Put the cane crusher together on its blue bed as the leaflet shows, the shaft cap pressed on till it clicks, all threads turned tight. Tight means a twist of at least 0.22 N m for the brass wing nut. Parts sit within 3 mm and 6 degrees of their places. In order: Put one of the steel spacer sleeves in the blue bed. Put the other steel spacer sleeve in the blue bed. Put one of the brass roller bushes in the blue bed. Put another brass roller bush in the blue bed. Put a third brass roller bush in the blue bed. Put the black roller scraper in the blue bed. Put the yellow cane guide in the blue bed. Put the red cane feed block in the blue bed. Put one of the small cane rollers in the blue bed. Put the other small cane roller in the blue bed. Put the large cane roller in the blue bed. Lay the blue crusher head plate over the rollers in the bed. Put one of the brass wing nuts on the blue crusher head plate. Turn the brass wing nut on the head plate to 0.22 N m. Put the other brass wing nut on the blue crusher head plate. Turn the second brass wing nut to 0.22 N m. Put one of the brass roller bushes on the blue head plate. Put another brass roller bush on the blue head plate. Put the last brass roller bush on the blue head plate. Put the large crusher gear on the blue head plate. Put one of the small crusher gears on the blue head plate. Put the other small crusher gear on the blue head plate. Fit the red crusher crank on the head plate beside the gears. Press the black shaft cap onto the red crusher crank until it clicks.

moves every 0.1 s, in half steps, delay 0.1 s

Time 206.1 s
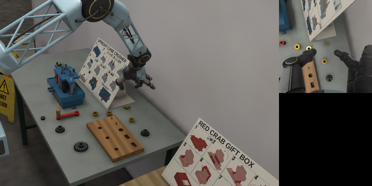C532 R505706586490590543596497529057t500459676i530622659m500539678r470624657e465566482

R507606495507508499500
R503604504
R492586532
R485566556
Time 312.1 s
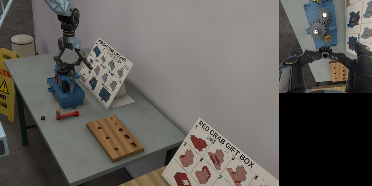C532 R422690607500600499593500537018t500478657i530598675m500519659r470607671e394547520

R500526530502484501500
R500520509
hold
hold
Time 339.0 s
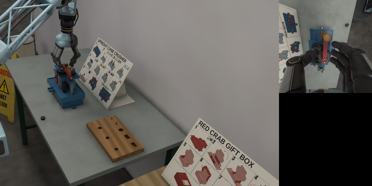C532 R416688606495600492416492446037t500468676i530528678m500527678r470527678e437563512

Ri500501500m500501500r500501500
Rt500492504i500513503m500509503r500513503
Rt500473507i500546504m500529506r500545504
Rt500450504i500578491m500547504r500577491
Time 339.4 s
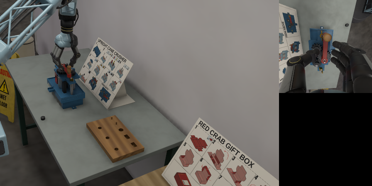C532 R416688606495600492416492446043t500466677i530534680m500532680r470534680e437563512

Rt500446497i500574483m500548498r500574482
Rt500462495i500548481m500537494r500549481
Ri500520488r500523487
Rt500489496i500508493m500510497r500513491
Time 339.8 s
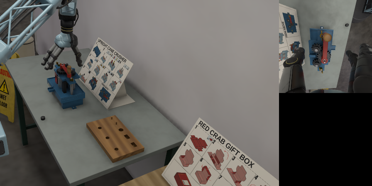C532 R416688606495600492416492446147t500414679i530614666m500585680r470613666e437563512

Ri500505496r500509492
R501498498t500498498i500509492m500499500
R501488498t500504499m500494500
R500478500t500508500m500491500
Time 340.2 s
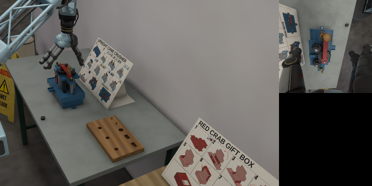C532 R417688606495600492416492446152t500409676i530619662m500589678r470620661e437563512

R498470499t500510500m500490500
R498466499t500510499i500505495m500490499
R500456500t500509499m500490499
R503444499503500499500t500507499m500489499
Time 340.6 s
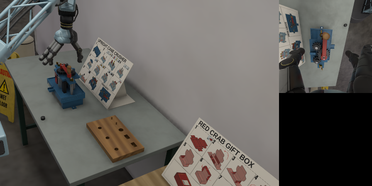C532 R416681606495600492417492446132t500420676i530620661m500576678r470619662e436560510

R501438498t500506500m500489500
R501438498t500507500m500489500
R499438502t500507500m500489501
R500440500t500508500m500489501
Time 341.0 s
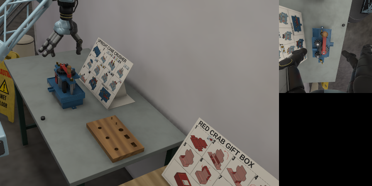C532 R417669606496600494416493446112t500428676i530619662m500563678r470619662e434554506

R499442497t500508500m500488500
R497446494501500498500t500509500m500489500
R497450494t500509500m500489495
R495454488t500509500m500489490
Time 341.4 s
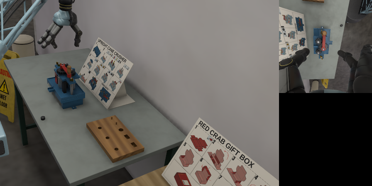C532 R416657606496600494416494445090t500437676i530619662m500549678r470619662e432549502

R492474482t500509500m500489486
R488494475500500500500t500510500m500490486
R484518466t500509499m500490491e504488480
R482532463t500510495m500490496e506488481
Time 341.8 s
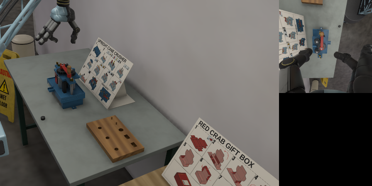C532 R414653602497600495416494445065t500446676i530619662m500535662r470619662e431544498

R481542460500500500500t500511489m500497499e504490484
R480544462t500511485m500497500e501490487
R480546462500500500500t500510486m500498500e501494489
R482544463t500510491
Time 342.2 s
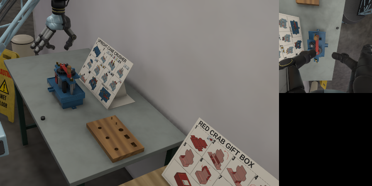C532 R410662594497600495416495445045t500461664i530619662m500529660r470619662e431542495

R483546465503500499500t500508496
R484548466t500502501m500499499
R484548466t500498503i500504497m500493497r500504497
R484548466t500503500i500503497m500500499r500503497
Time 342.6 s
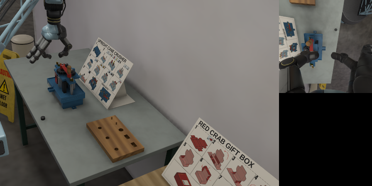C532 R407672587498600496416496446035t500468658i530619662m500526660r470619662e431541494

R483548468i500504497m500501501r500504497
R483548468i500504497r500504497
R485550469
R487552470501500498500
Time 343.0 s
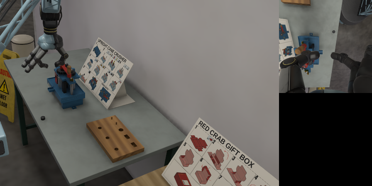C532 R403682580498600496416496446032t500471658i530624657m500526660r470624657e431542495

R486550472
R486550472
R486552472502500501500
R488554473
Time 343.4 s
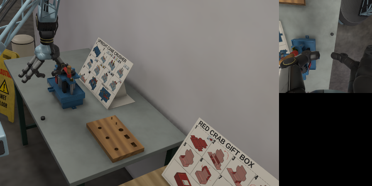C532 R401693574498600496416497446032t500471658i530624658m500526660r470624658e430543497

R488554473
R488554475
R488554477501500498500
R489554478
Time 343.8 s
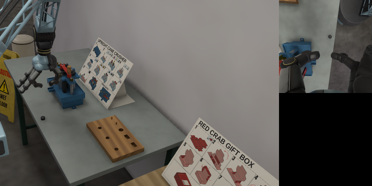C532 R398704569498600497416497446032t500471658i530624658m500526660r470624658e430546501

R489554478503500499500
R491556479
R490556481
R491556484
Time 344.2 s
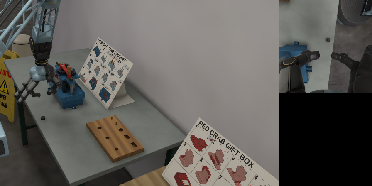C532 R396716565499600498416498446032t500471658i530624658m500526660r470624658e428550507

R493556484501500498500
R494558485
R495554488
R496550491
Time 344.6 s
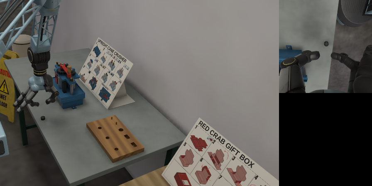C532 R395728562499600498416498446032t500471658i530624658m500526660r470624658e424556514

R498546492503500499500
R497544494
R497536496
R498528499
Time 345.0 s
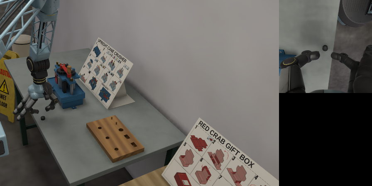C532 R394737560499600499416499446032t500471658i530624658m500526660r470624658e421561521

R501522498
R499518497
R501510498501500498500
hold
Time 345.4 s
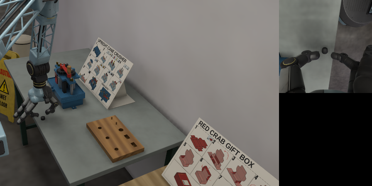C532 R394742560500600499416499446032t500471658i530624658m500526660r470624658e419565524

hold
hold
R500500500
R499500502
hold
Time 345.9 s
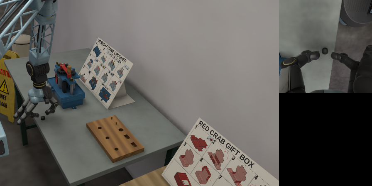C532 R394742560500600500416500445032t500471658i530624658m500526660r470624658e417564525

hold
R500500500
hold
hold
R500516500m500499500
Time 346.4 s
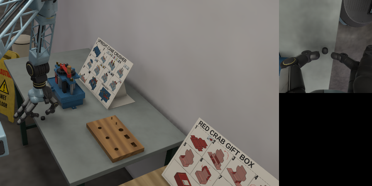C532 R394742560500600500416500445032t500471658i530624658m500526660r470624658e417565525

R501528498502500501500t500502499i500500499m500496498r500500499
R501524498t500501500i500501499m500498500r500501499
Rt500501500m500498499
Rt500503499i500500499m500495498r500500499
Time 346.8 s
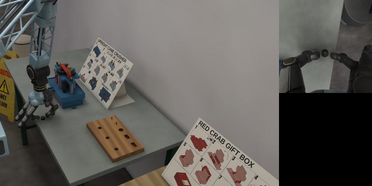C532 R394746560500600500416500446029t500472657i530621660m500524659r470621660e416567527

Rt500500501i500503497m500500501r500503497
Rt500501500m500500501
R500500500498498499500t500504501m500498502
Rt500505500m500496500
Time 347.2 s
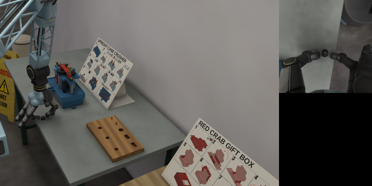C532 R394746560500600500416500445026t500473658i530620661m500523660r470620661e415567528

Rt500505500m500495500
Rt500504500m500495500
Rt500504500m500495500
R500498500m500495500
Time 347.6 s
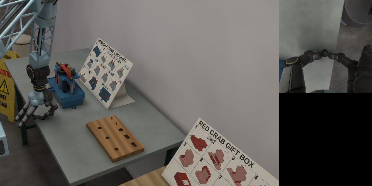C532 R394746560500600500417500445016t500478658i530621660m500517660r470621661e416568528

Rt500500499m500497498
Rt500501498i500501499m500495497r500502498
Rt500503498i500500499m500494497r500500499
Ri500499500r500499500
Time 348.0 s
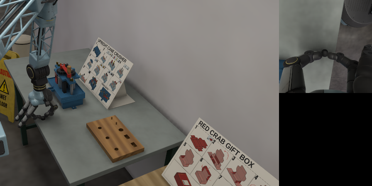C532 R394746560500600500417500445014t500478658i530620661m500516660r470620661e416568527

hold
Ri500502498m500495498r500502498
Rt500504498
hold
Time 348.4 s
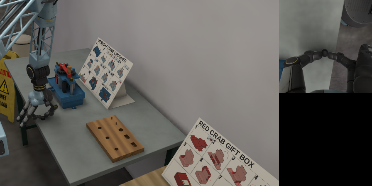C532 R394746560500600500417500445014t500478658i530614666m500516660r470614666e416568527

R500498500
R500488500
R500470500
R502442501
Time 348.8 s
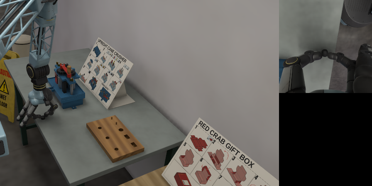C532 R394744561500600500417500445014t500479658i530614666m500516660r470614666e416567527

R503418504
R502402508
R502396513
R505396519t500504498i500504497m500493497r500504497
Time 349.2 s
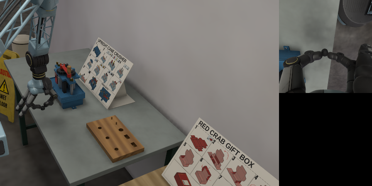C532 R394727562501600500417501445014t500479658i530614666m500516660r470614666e421557517

R509396525t500505498i500503498m500492496r500503498
R510400535
R513404543t500506497i500500499m500490495r500501499
R514410553t500507497i500498501r500499501
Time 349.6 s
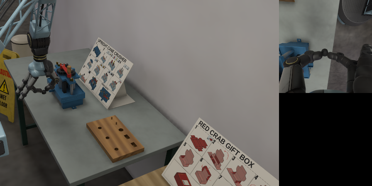C532 R396706568500600500417500445014t500479658i530616664m500516660r470616665e425546504

R519416565m500489494r500498501
R520426575500502500500i500493505m500488494r500497502
R523436583t500508496i500492505m500487493r500496502
R525450591i500492505m500486493r500494504
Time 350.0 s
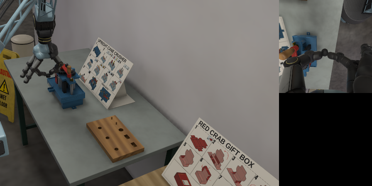C532 R399690581500600500416500445014t500479658i530612667m500516661r470613666e427543499

R528464598t500509496i500494504m500485492r500493505
R528480602t500510495i500493504r500492505
R526494601m500484491
R525508591
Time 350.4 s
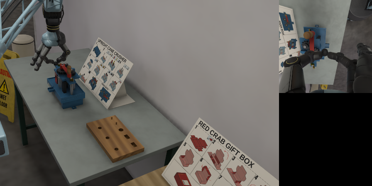C532 R405683601500600499416500445013t500479658i530603673m500516661r470605672e429549505

R524518577i500496502m500483490r500496502
R517524553503502499500i500496502r500496502
R508524532
R504516514i500497501r500496502
